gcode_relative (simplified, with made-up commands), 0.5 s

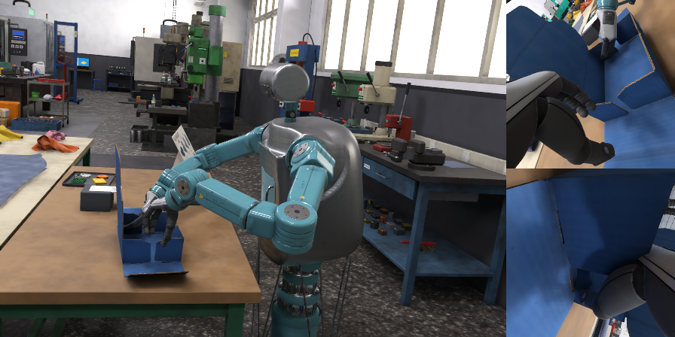R 585 -86 24, 77 2 -64, -6 100 -4, 0, tips 17 44 120, 21 58 123, 4 57 123. L 492 221 112, 19 -8 -98, -51 84 -16, 53, tips 15 -13 124, 21 -81 125, 4 -81 125. Base. Camera 507 1492 577, -20 -96 -20, -98 18 9

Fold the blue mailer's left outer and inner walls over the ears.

T2 G91 G1 X-19.4 Y50.3 Z-8.0 A-9.0 B6.7 C15.8 S53.1
